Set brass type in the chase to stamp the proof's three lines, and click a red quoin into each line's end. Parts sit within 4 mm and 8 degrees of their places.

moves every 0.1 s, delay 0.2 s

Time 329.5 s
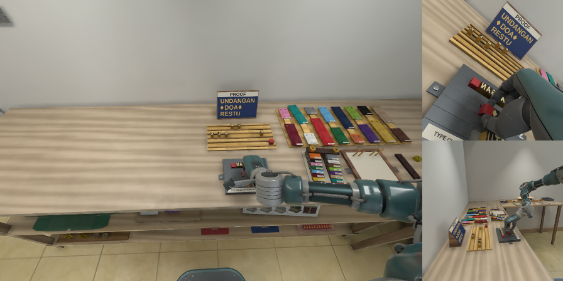C551 R533653334499599516497484599006t515532624i516560625m507545562r490542556l478542551e610582277

R499503504486500499500
R499501503490500500500
R499499500
hold
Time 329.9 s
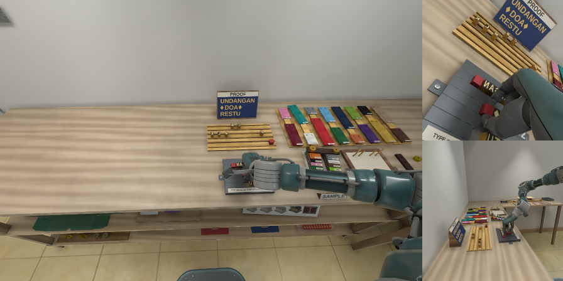C551 R533654335500600500498500600006t515532624i516560625m507545562r490542556l478542551e609581280

hold
R499500499t501509497i501491497
R499501499t500503499i500497499
Rt500499500i500501500
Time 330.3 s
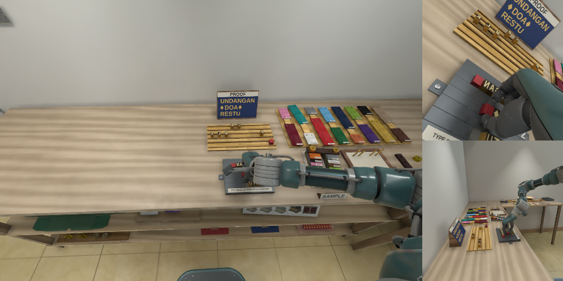C551 R533654335500600499498501600006t515532624i516560625m507545562r490542556l478542551e608580281

Rt500499500i500501500
R499497499t500498500i500502500
R499494499t500498500i500502500
R499491499500499499500t500496500i500505500m500500502r500499501l500499501e502492502
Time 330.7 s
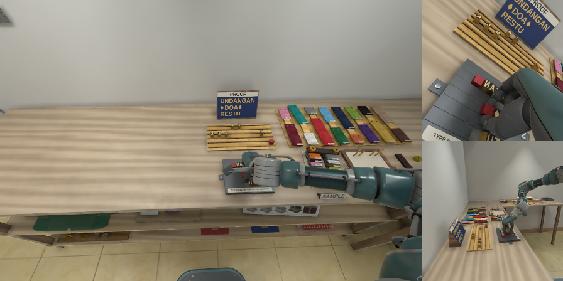C551 R533654335500600499498501600009t515530625i515562626m507545562r490542556l478542551e608580281

R499490498499498499500t500497500r500497503l500498504
R499490495496499499500m499499507r500499506l500499503
R499492491493500499500m499500506r500499505l501499505
R499495490492500500500l501499504
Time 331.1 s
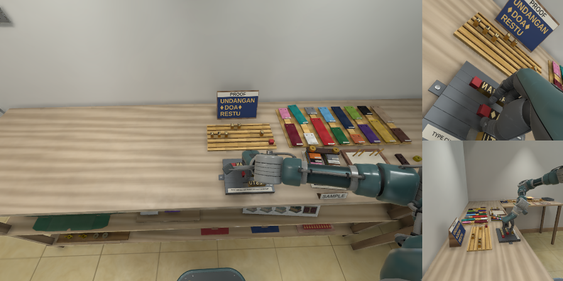C551 R533650334501600497496503600015t515526624i515567626m507545565r490540559l478540554e609577282

R499498490492500500500m500500502r500500502l501499504
R499502493m500500502r500500502l500500502
R499506497m500500502r500500502l500500502
R500509498m500500502r500500502
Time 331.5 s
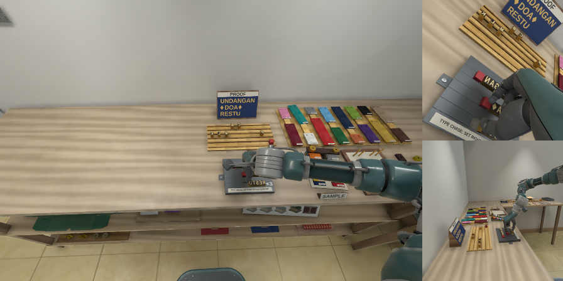C551 R533649331501599487496513599015t515526624i516567626m506544570r490540563l479539558e609576282

R501508499m500500502r500500502
R502510498i499501500m500500502
R502512496
R502512495m500500501
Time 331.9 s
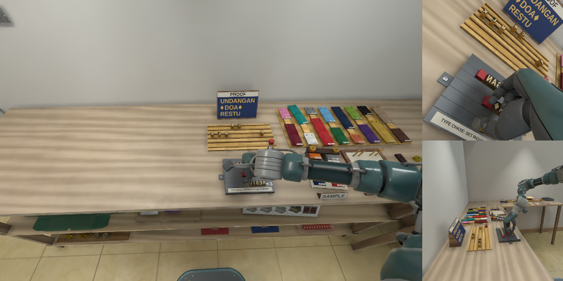C551 R533651332500599488496512599013t515526624i516564625m506544572r490540566l479539560e609577282

Rt500501500i498504502m500499501
R502511494497500499500i498506502
hold
Ri498508502
R502510494
R501503495i498509503
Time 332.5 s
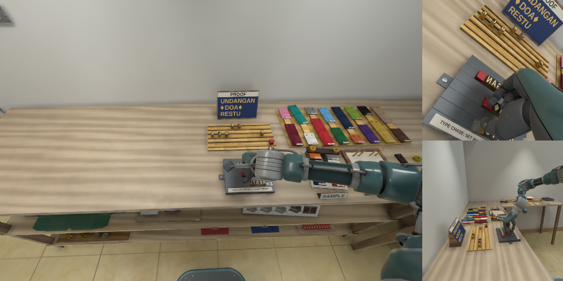C551 R534651332500599489496511599011t515527624i515563624m506543574r490540566l479539560e609577282

R500495496i498509503
R500494501501500499500i499508502
R499496506505500500500
R498501508508500500500i501497499
R498505508509500500500i501495498
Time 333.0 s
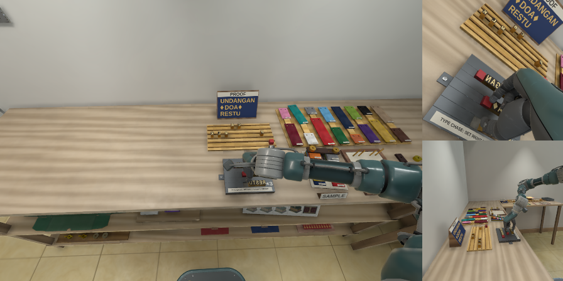C551 R533649332501599489496511599016t515527624i514572627m506543574r490540566l479539560e609576281

R498509504507500500500
R499510501504500500500i500498499
R499507499
hold
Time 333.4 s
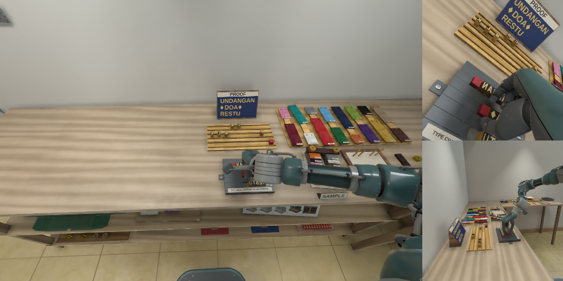C551 R533652335500600500496500600013t515527624i515567625m506543574r490540566l479539560e609580281

hold
hold
R499500499t500505500i500496500
R499501499
Rt500505500i500496500
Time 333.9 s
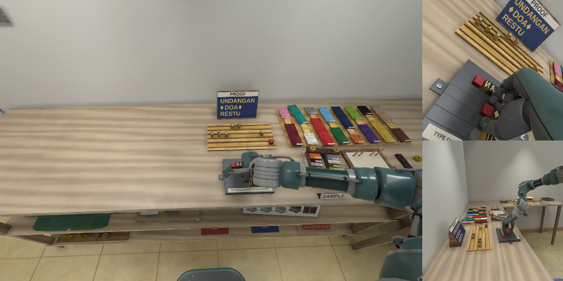C551 R533653335500600500496500600012t515528624i515567625m506543574r490540566l479539560e608580281

Rt500505500i500496500
Rt500500499i500496500
Rt500501500i500499500
R500499500t501505498i501495498r500500499l500500499
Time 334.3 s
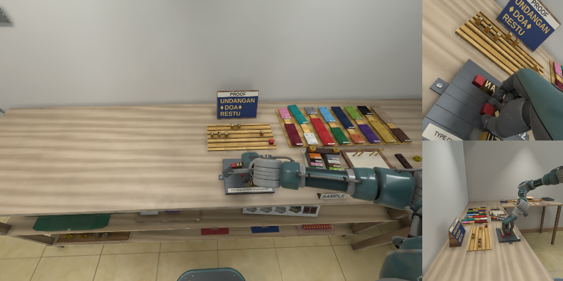C551 R533654335500600500496500600006t515532625i515563626m506543574r490540566l479539560e608580281

Rt501511497i501492497m500500497r500500497l500500497
R499498499t501513496i502490496l501500497e501496501
Rm500500497r500500497
Rm500500497r500500497l501501497
Ri501490497m500500497
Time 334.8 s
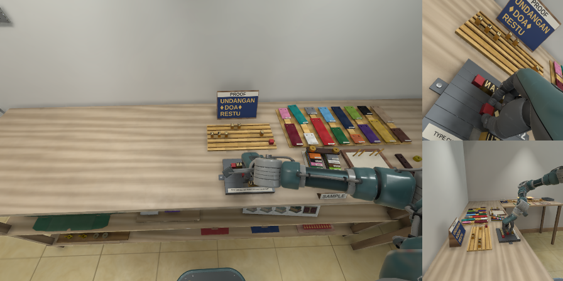C551 R533654335501600500496500600005t515533624i516562625m506544571r490540563l479539557e608579281

Rm500500497r500500497
Rt501511497m500500497r500500497l500500498
Rt500508498i501493498r500500498
Rt500503499i500498499m500500501r500500501l501500500
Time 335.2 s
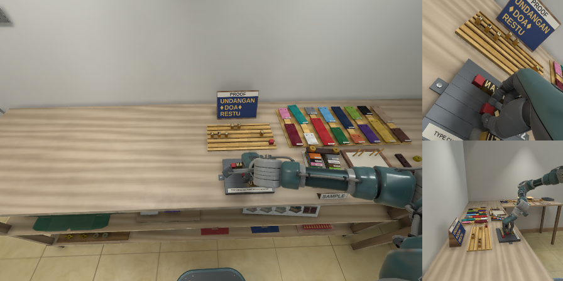C551 R533654335500600500496500600005t515533624i515562625m507544568r490540560l479540554e608579281

Rt500499500i500501500l500500501
R499499499t500499500i500501500
Rt500498500i500502500l500500501
R500496499t500498500i500502500
R500492499i500502500
R499489499t500497500i500501500m500500502r500500502l500500502
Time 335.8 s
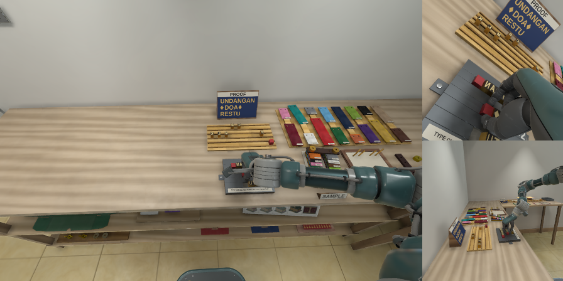C551 R533654335500600500496500600008t515531624i515563625m507544568r491540560l479540554e608579281

R500487500i499501500r500500503
R504486504m500500502r500501503l500500503
R511488511i499501500m500500502r500500503
R521492522i500501500m500500502l500500502
